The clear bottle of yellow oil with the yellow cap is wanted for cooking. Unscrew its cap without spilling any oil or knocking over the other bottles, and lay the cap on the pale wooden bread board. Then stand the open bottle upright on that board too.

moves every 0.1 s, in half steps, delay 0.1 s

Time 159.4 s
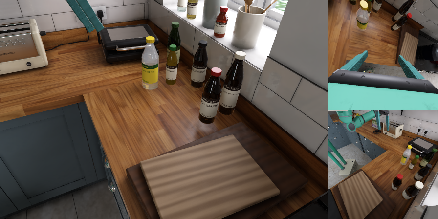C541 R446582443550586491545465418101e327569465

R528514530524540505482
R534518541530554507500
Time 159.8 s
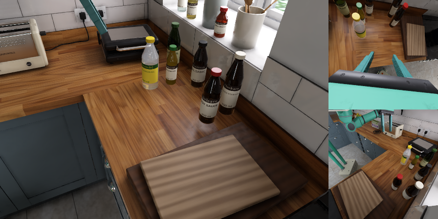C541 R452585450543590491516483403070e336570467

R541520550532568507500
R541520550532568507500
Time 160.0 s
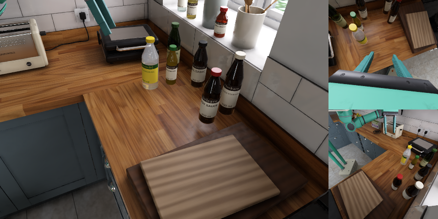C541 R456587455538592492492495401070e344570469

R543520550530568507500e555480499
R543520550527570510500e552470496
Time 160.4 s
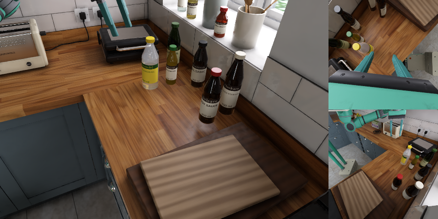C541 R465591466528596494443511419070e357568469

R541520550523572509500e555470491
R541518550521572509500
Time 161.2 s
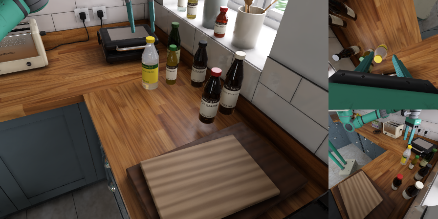C541 R483600487508600497402508516070e387560464

R534514539507560511500
R526512531506546507500
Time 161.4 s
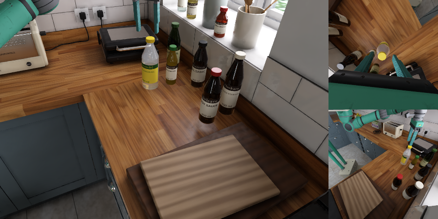C541 R487602492503600498408503540070e397560460

R513506520503528503500
R506502507
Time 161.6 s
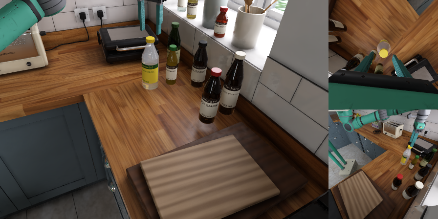C541 R489603495501600499415501553070e404560457

hold
hold
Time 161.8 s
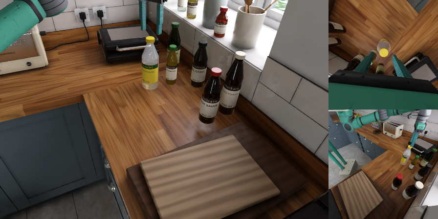C541 R489603495500600499417501555070e405560456

R498520500502500500484
R493540497
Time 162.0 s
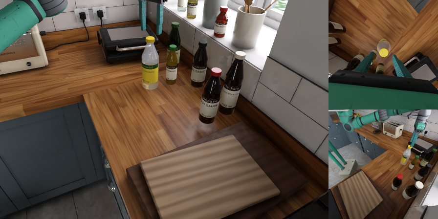C541 R489603495500600500416501555070e405560457

R493548497
R498540499
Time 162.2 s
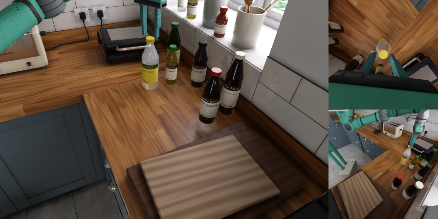C541 R489608495500600500417500555054e403563458

R500522500
R500508498
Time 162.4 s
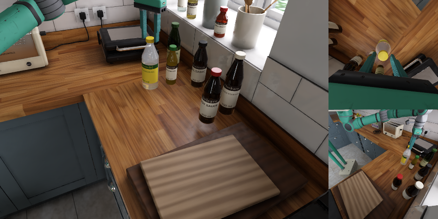C541 R489612495500600500417500555054e401565460

hold
R499500502
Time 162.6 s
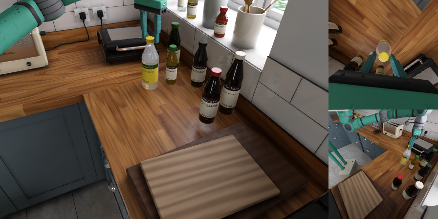C541 R489613495500600500417500555054e401566460

R499498502500500500460
R500498500500500500460
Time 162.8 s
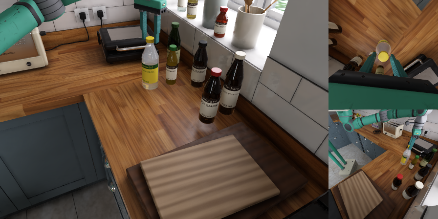C541 R489613495501600500417500555054e401566460

R500500500500500500460
R500500500500500500490
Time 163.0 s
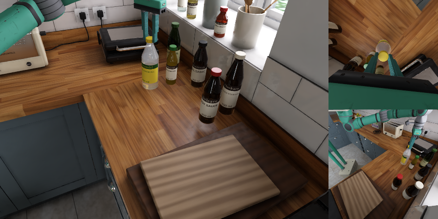C541 R488613495500600500417500555037e401566460

R501502498500500500490
R501514498500500500490
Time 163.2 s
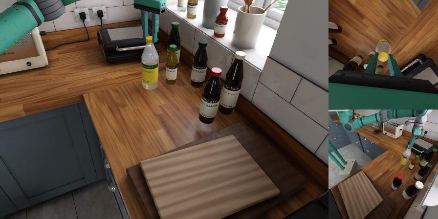C541 R488613495500600500417500555037e401566460

R502528500
R500536500
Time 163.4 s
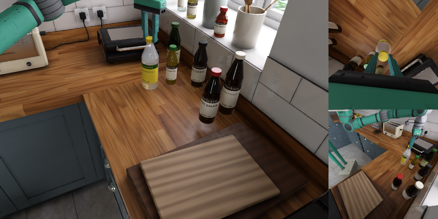C541 R488613495501600501417500555037e401566460

R502544500498496500500
R502546500498476500500
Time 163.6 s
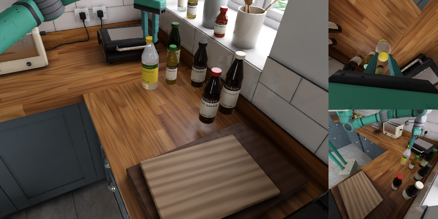C541 R488613495501600501416500555037e401566460

R502546500498452500500
R500544502498424500500
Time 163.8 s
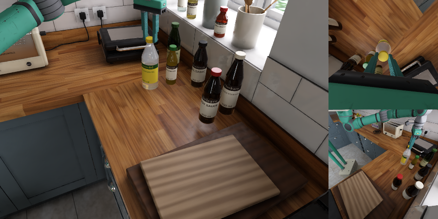C541 R488613495501600501411500546037e401566460

R502544501498402500500
R502542501498388500500
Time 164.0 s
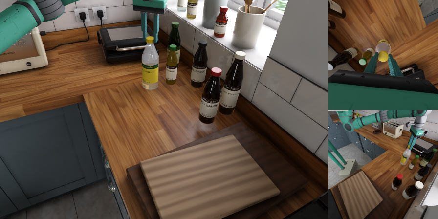C541 R489613495501600501402500518037e401566460

R500540500498380500500
R499534502498378500500
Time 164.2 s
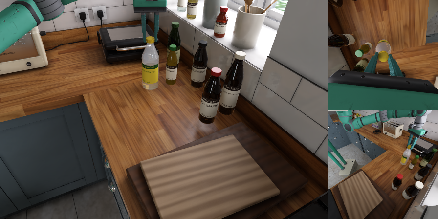C541 R488613495501600501403501477037e401565460

R499528502498380500500
R500520502498380500500
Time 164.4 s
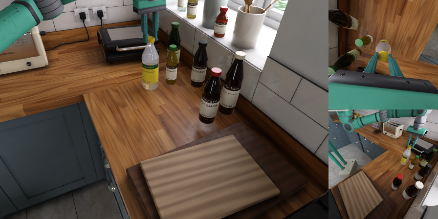C541 R488613495500600501422501437037e401564460

R502514501500380500500
R502514501500380498500e497508503
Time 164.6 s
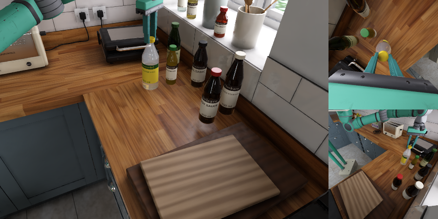C541 R488613495500600500456500410037e401564459

R500514502500380498500e493510506
R500512502500380498500
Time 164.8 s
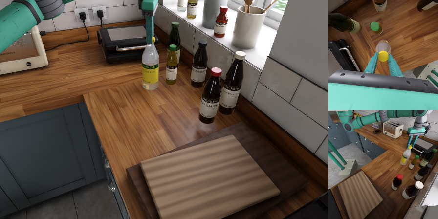C541 R488613495499600500499500400037e402563459

R501512504501380498500
R501512504502380500500
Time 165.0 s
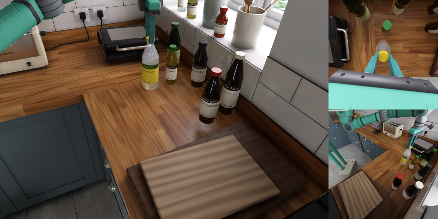C541 R488613494500600499541500409037e401563459

R499512504502380500500
R500512500500380500500
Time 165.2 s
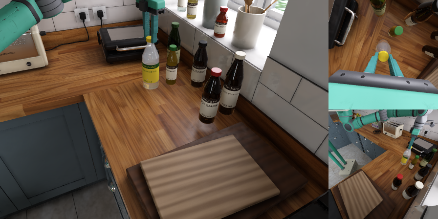C541 R489613495500600500576500435037e401563459

R500512500500380500500
R500512500500382502500
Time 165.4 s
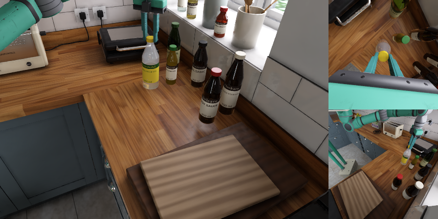C541 R489613495501600500596499474037e401562459

R498512500500382502500
R498510500500380502500
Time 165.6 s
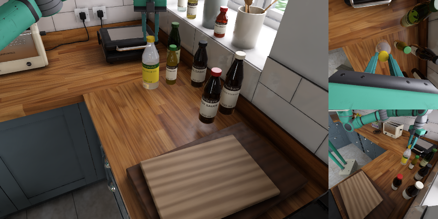C541 R489613495501600500599499516037e401561459

R496510501500380502500
R498510500499380502500
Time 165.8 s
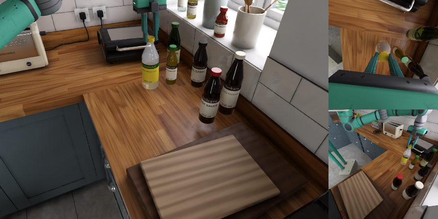C541 R489613495501600500582499557037e400560459

R498508500499384502500
R500508498499400502500
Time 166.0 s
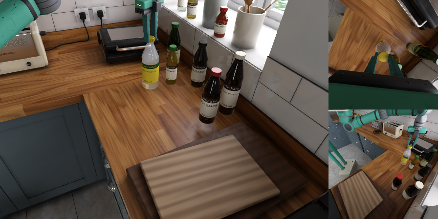C541 R489612495501600501551499586037e400559459

R500506500498422500500e502504500
R499498502498454500500
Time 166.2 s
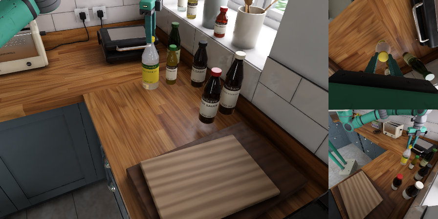C541 R489612495501600501519499598037e400558458

R496490501
R498478500
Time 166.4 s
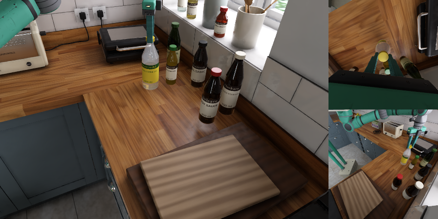C541 R489612495500600500506500600037e400558458

R500472500
R501472498
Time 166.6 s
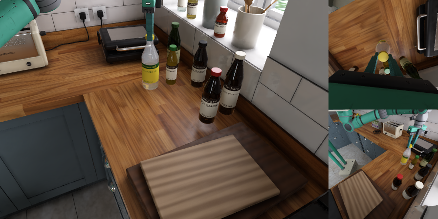C541 R488609495500600500506500600037e400557458

R501478498
R501486498
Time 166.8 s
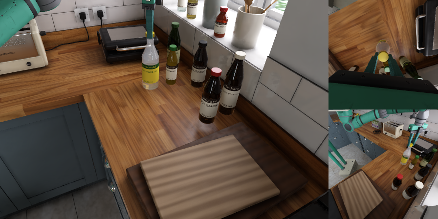C541 R489607495500600500506500600037e401556457

R500496500
hold
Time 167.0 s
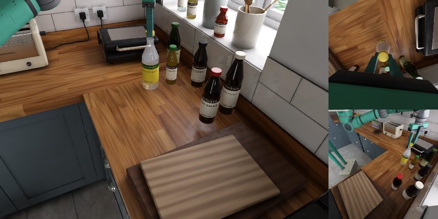C541 R489606495500600500506500600037e402555456

hold
R510496473500514500500
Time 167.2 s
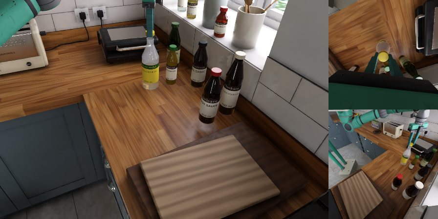C541 R489606495500600500506500600037e402555456

R523492441500532500500
R536486409500548502500
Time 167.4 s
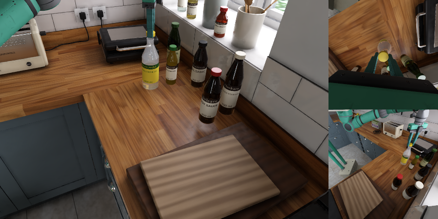C541 R490605491500600500513500599037e402555456

R541486394500558500500
R546492382498562500500
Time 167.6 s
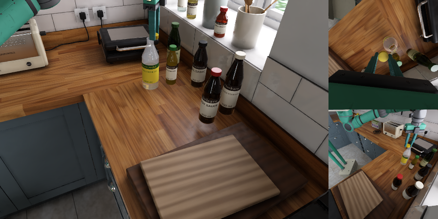C541 R494604481500600501532499595037e403554455

R546504380498562500500
R545514378498564500500
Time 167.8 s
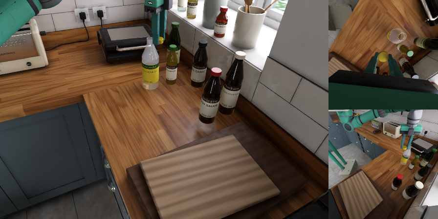C541 R499603468500600500553500585037e405553454

R546522380498564500500
R548530382498562500500
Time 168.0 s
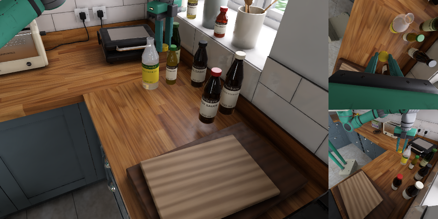C541 R504605455500600501572500570037e408553452

R549534384500562500500
R547536386500562498500
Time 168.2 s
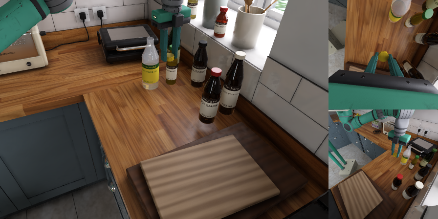C541 R509609442499600500586500551037e413555450

R545540387498560499500e553532473
R543544387498560500500e556536468
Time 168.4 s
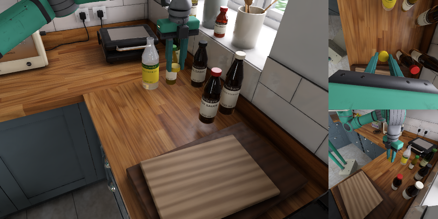C541 R514613430500600501595500530037e419557447

R543544387500560500500
R544546389500558498500
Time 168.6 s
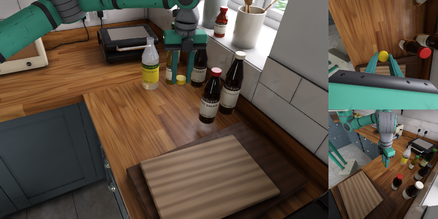C541 R519618418500600500600500507037e425561444

R544548389500558498500
R542552391500558500500
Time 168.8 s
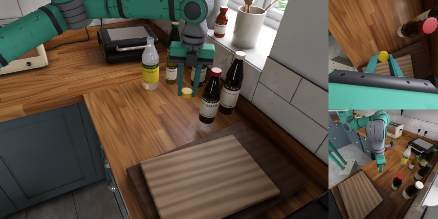C541 R524623406500600500599500486037e432564439

R542554391500558500500
R541562396500556498500
